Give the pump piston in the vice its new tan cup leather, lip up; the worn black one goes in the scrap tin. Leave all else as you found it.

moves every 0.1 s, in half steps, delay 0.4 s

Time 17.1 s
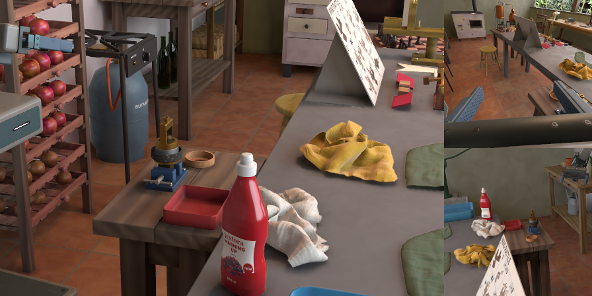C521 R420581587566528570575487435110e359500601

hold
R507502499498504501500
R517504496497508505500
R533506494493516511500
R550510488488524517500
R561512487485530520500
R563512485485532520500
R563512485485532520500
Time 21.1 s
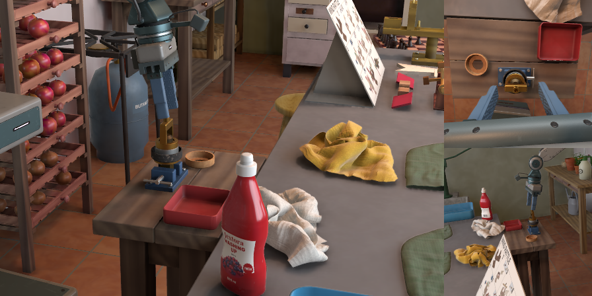C521 R476608569514599491483494402063e397510613

R500528500
R497512500500500500500
R500504500
hold
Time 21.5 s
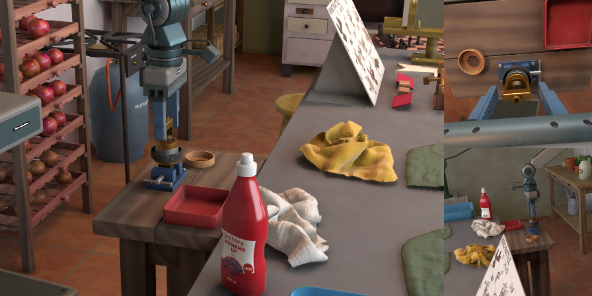C521 R475618570500600500475500403063e406518610

hold
R498498501
R498496504499502498460
R498496504499502498460
R498500501500500500460
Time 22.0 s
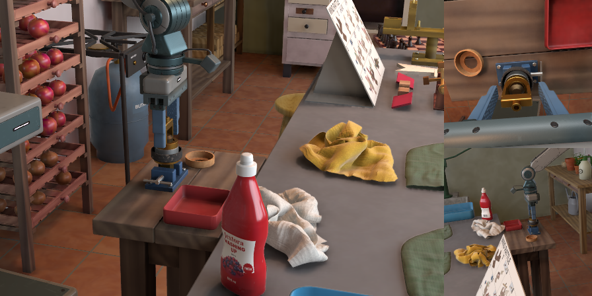C521 R475621570500600500474500403063e408519609

R498502501500500500460
R498502501500498500500
R498500501500484500500
R498500501498468501500
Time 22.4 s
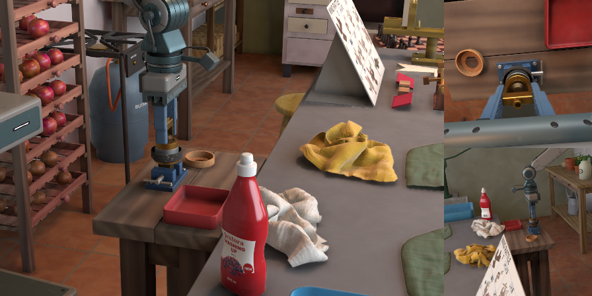C521 R474620570501600499473500404040e407519609

R498500501498450501500
R498500501498444501500
R498500501498460501500
R498500501498482501500
hold
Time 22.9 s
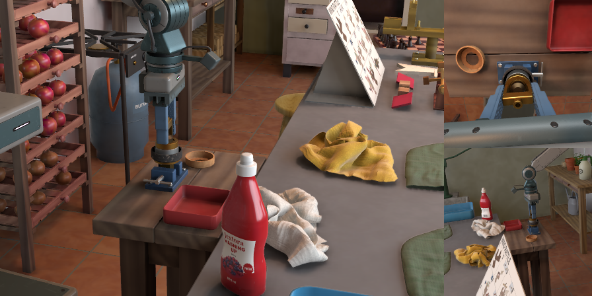C521 R474620570501600499484500401040e407518609

hold
R498502501498500501515
hold
R500500500
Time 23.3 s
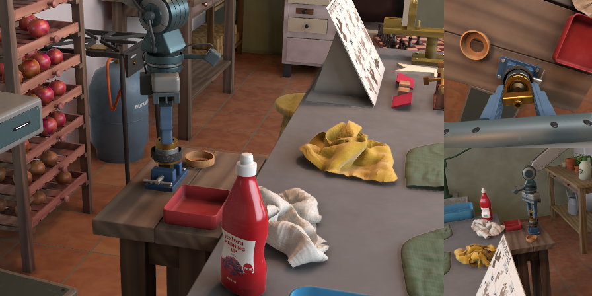C521 R474620570501600500511500401041e406518607

hold
R502496499
R516488500
R532478505
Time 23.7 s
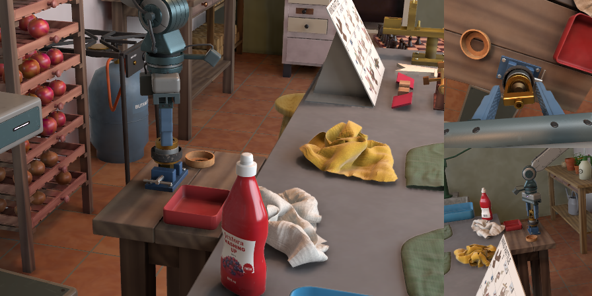C521 R474620570500600499512499401056e406518607

R536476520
R526478538
R506486555500502500500
R486494563500504500500
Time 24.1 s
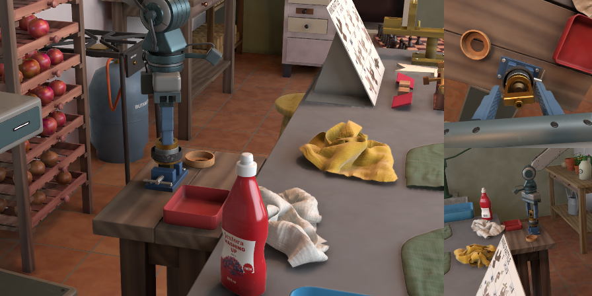C521 R475619570500600499512499401056e407519607

R458498547500506500500
R438498522502506499500
R435498486502506499500
R450498461500506500500
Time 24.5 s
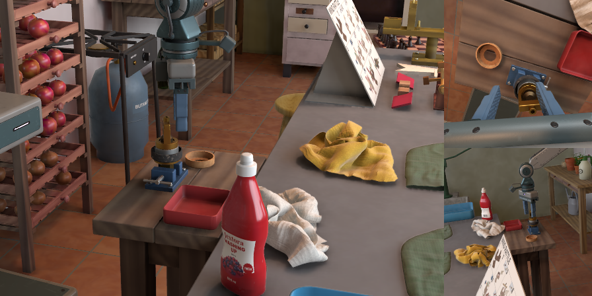C521 R480615577500600499511499401056e408519611

R487500446498506501500
R524500447500506500500
R557500469500506500500
R570500497500506500500
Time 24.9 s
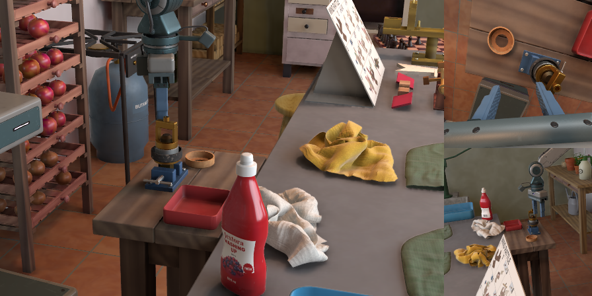C521 R470615583501600499507499400055e400512614

R561500531500506500500
R533500550500506500500
R492498553500504500500
R458498544500504500500
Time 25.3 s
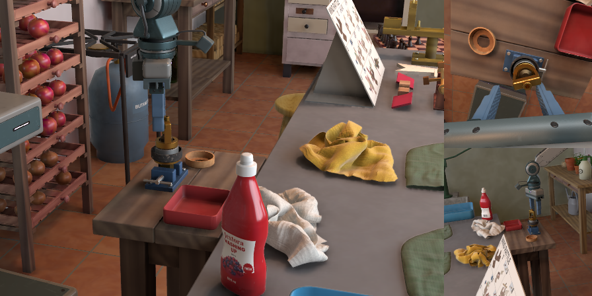C521 R473615573501600499503499400055e403515610

R436498513500506500500
R433498484500506500500e455470492
R459498456500506500500
R493498444500506500500
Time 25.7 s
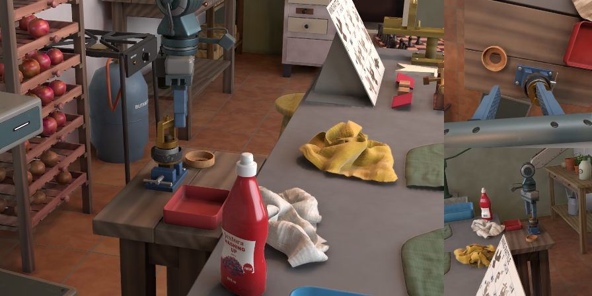C521 R480615581500600499499499400056e407518614

R536500453500506500500
R561500471500506500500
R569500503500506500500
R556500532500506500500
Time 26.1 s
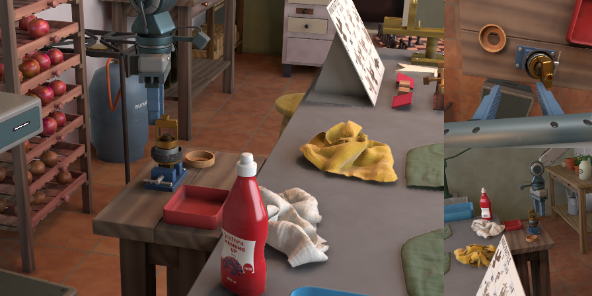C521 R469614580501600499495499400055e399512614

R521498552500506500500
R484498554500506500500
R449498539
R433498513499504498500
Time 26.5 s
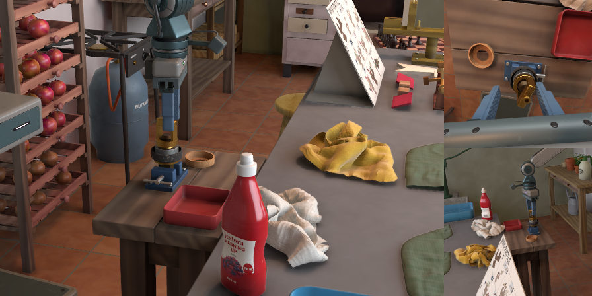C521 R478614574500600499491499400056e407518610

R441498478500506500500
R465498454500506500500
R506500444501506502500
R539500450500506500500
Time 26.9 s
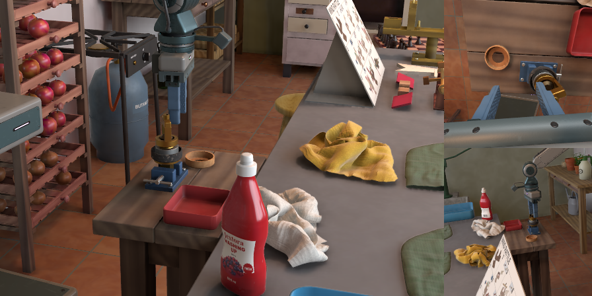C521 R477614583500600499487499401056e405516615

R565500476500506500500
R568500507500506500500
R546500538500506500500
R514500553500506500500
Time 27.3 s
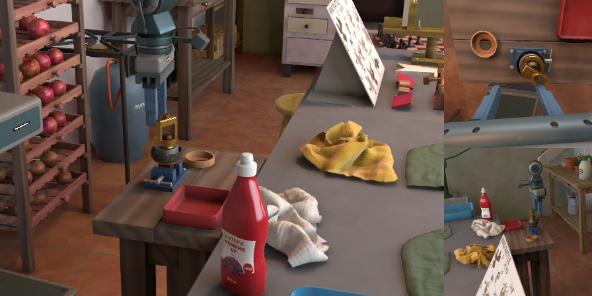C521 R470614576501600499483500401055e401513613

R473498550499506498500
R446498536499506498500e461464531
R434498504500506500500e461468519
R443500474
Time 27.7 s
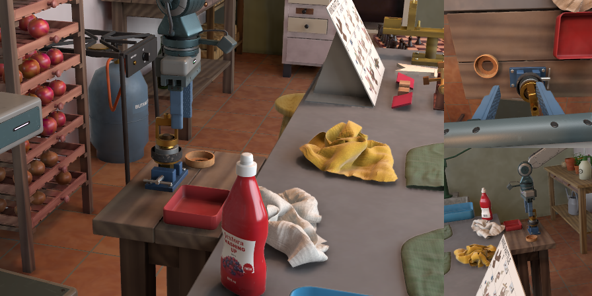C521 R482614576500600500479500402056e410520613

R472508446501504502500
R498516434
R521524447
R528522467
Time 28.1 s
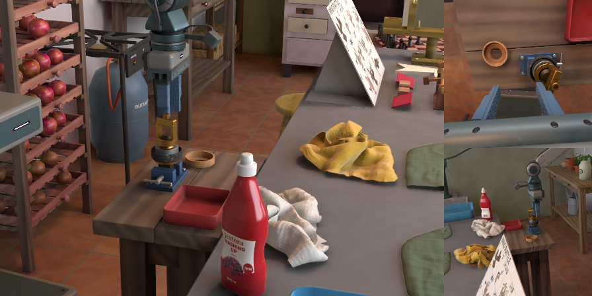C521 R474613583501600499475499403055e403514618

R523514487
hold
hold
hold
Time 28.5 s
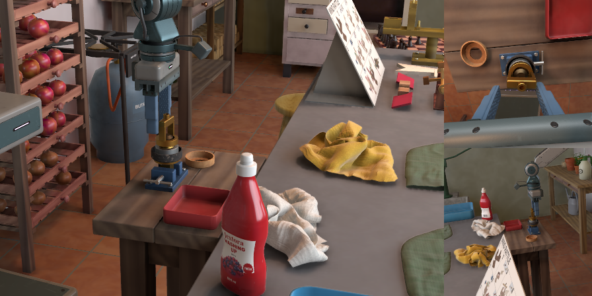C521 R472616572500600500473500404056e405516613

R500500500499506498500
R500498500500514500500
R498498501500516500500
R500500500500514500500
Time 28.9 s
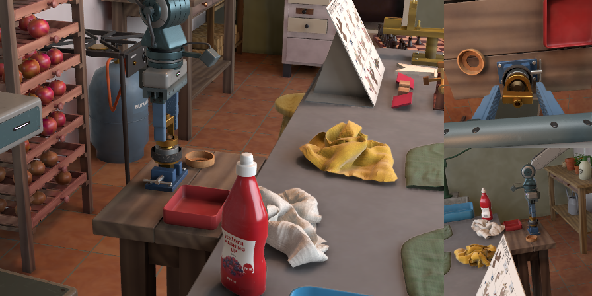C521 R474618570500600499473500404056e408519612

hold
R500500500500504500500
hold
R500500500500500500460
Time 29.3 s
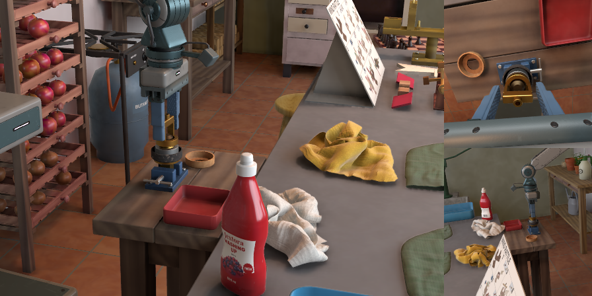C521 R474618570500600499466499406056e408519613

R500500500500500500460
R500500500500500500460
R500500500500500500490
R500500500500492500490
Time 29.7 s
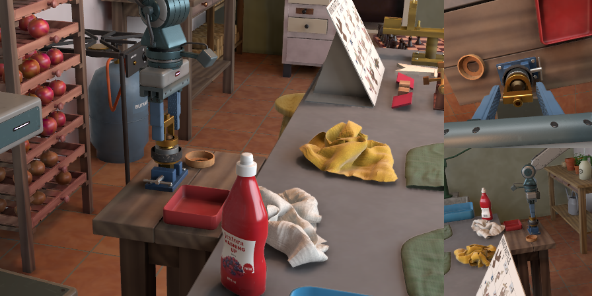C521 R474618570500600499462499407056e408519613

R500498500500476500490
R500494500500464500500
R500490500500462500500
R500490500500470500500
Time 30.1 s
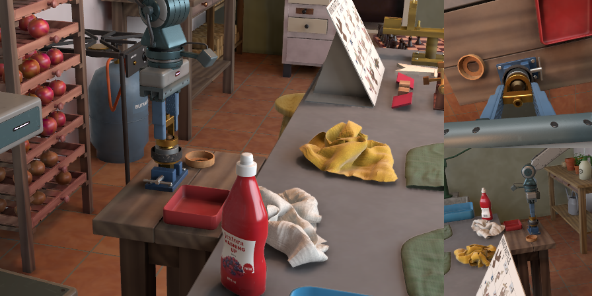C521 R474618570500600499463499407040e408519613

R499494498500484500500
hold
hold
R501482502
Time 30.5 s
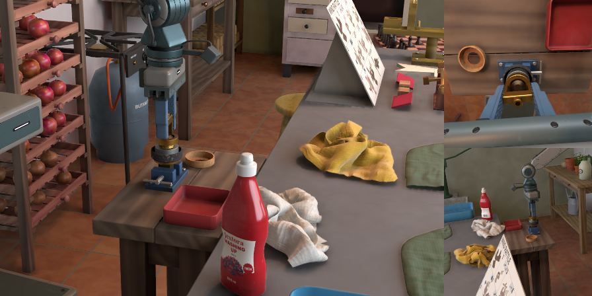C521 R475617570500600499483499402040e407518612

R504468499
R529466492
R556482483
R575518481
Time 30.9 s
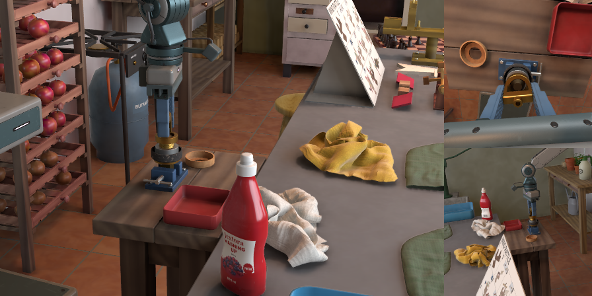C521 R474617570500600499490499401040e407518611

R575550481
R561580484
R543592486
R522588492
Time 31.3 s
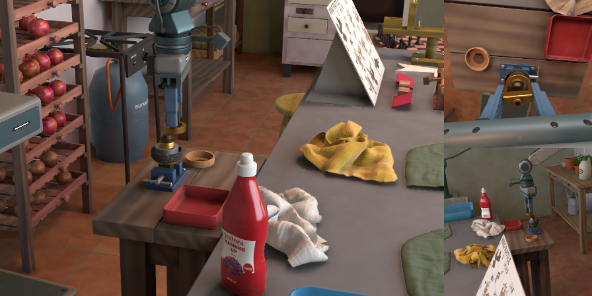C521 R480611569500600499490499401040e409520611

R507572497
R500550500
R498532501
hold
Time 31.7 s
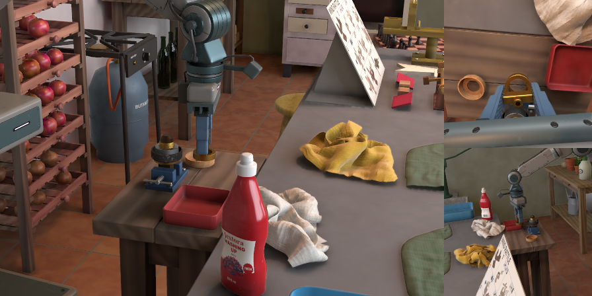C521 R493625565500600499490499401040e422534606

R500504500
hold
hold
R500502500500500500514
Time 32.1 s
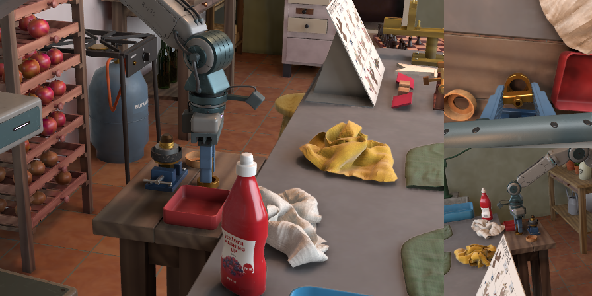C521 R494637565500600499490499401040e425540605

hold
hold
hold
R500496500
R500474500
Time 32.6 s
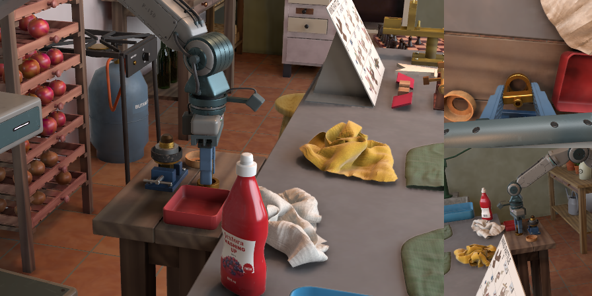C521 R494637565500600499490499401048e425540605

R496448501
R477426506500502500500
R453422512500504500500
R427436521500506500500
R412462525500506500500
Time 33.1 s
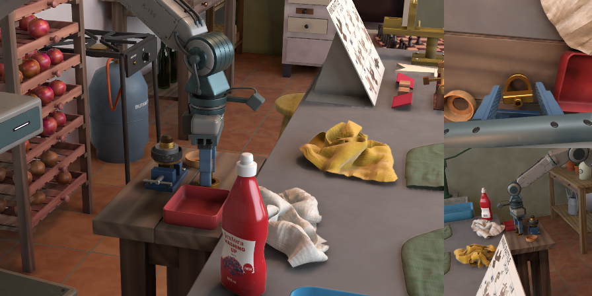C521 R494636565500600499490499401054e425539605

R427502521
R453530512500504500500
R480540504
R493526501
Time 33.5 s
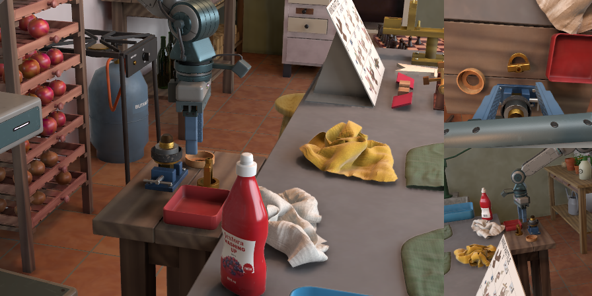C521 R485622567501600499487499401054e416527609

R500506500
R500498500
R500496500
R500496500
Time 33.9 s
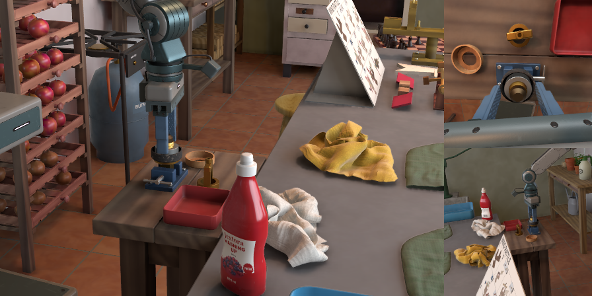C521 R474625570501600499485499401054e410521612

hold
hold
hold
R503500500500500500480
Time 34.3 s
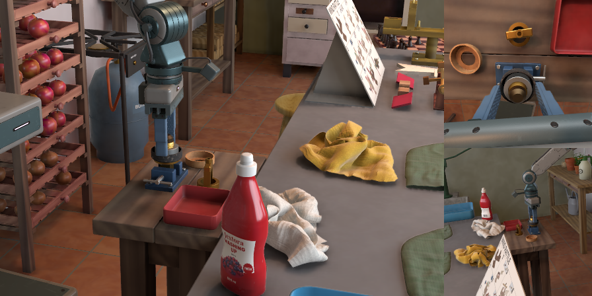C521 R474625570501600499485499401054e410521612

hold
hold
hold
R500496500
R500482500
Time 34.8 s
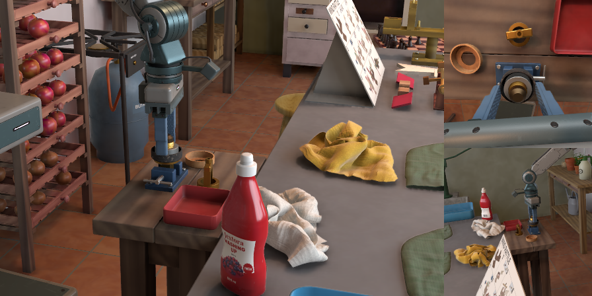C521 R474625570501600499485499401054e410521612

R500462500
R500450500
R501448504500498500500
R516456523498494501500
R535468549500490500500
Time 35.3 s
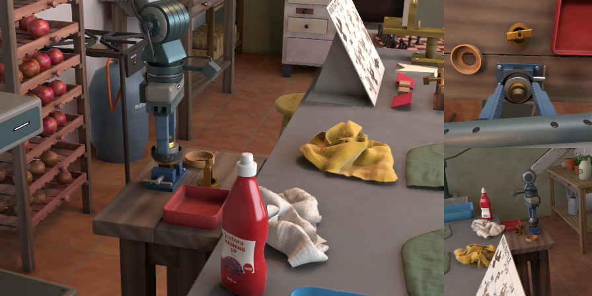C521 R475624570501600499485499401043e410520612

R550498575501486502500
R556528586501484502500
R551558579500484500500
R543576566500484500500
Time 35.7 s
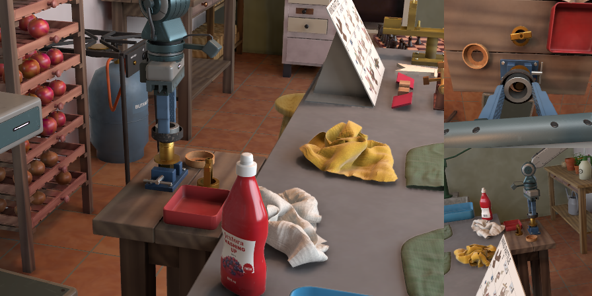C521 R475614572501600499486499401043e407518614

R526578538500488500500
R512566518502492499500
R501538502
R499512498
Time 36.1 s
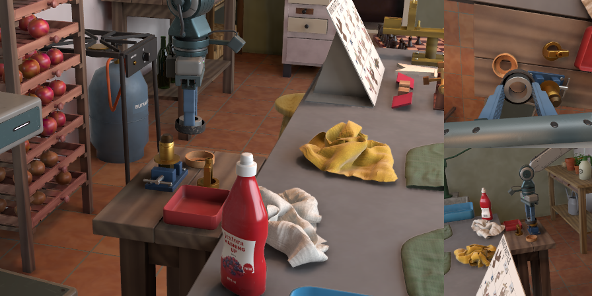C521 R486618588500600499497499400043e413522620

hold
hold
hold
R500474477
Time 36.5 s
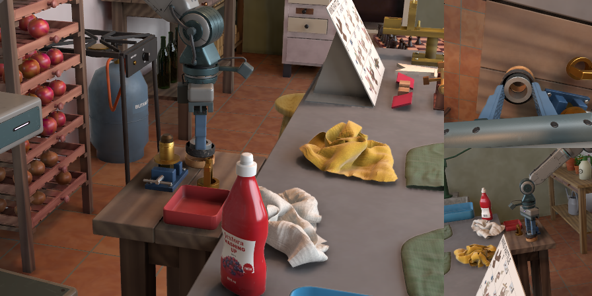C521 R490632593500600500503500400043e419528621

R501452450
R500448418
R500464398e497506446
R501476386e504518438
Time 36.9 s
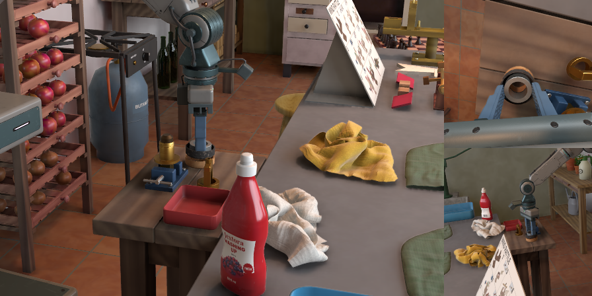C521 R490632593500600500503500400043e419528621

R500484382e508526437
R501492383e511534437
R501498383e511540434
R501506383e512550432
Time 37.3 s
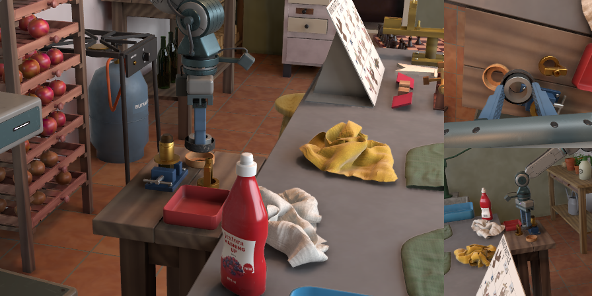C521 R490623579500600500503500400043e418527614

R500514389
R501528412
R500536443
R500528474
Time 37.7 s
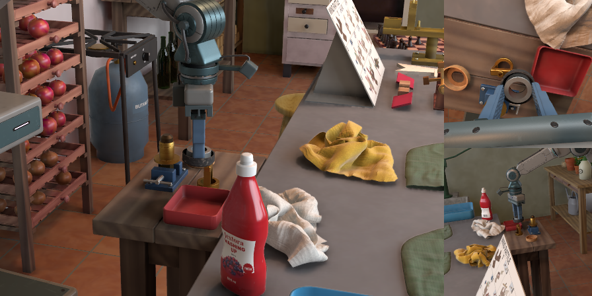C521 R490621554500600500503500400043e420534600

hold
R500498500
hold
hold
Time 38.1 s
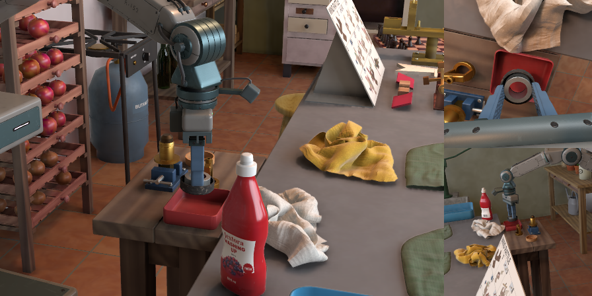C521 R490627536500600500503500400043e423545588

R499522506
R500542510
R501548507
R500532503
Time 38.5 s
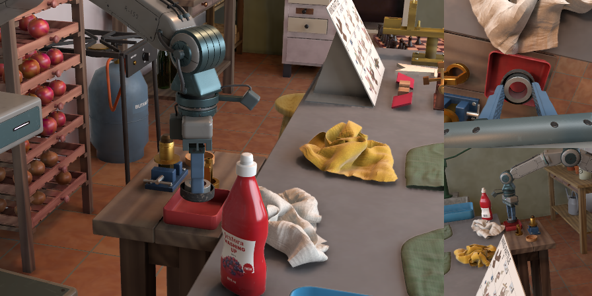C521 R490628535500600500503500400043e423546588

R500516500499500498500
hold
hold
R500504500500500500510
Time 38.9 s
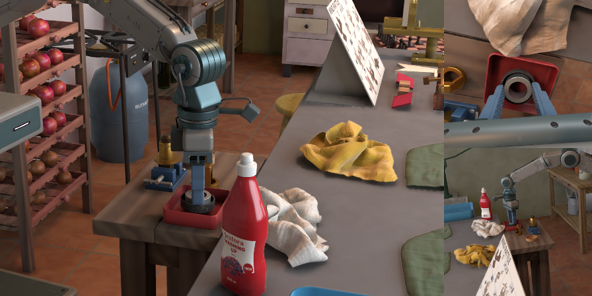C521 R490635536500600500503500400043e424548588

R500504500500500500507
hold
hold
R500502500
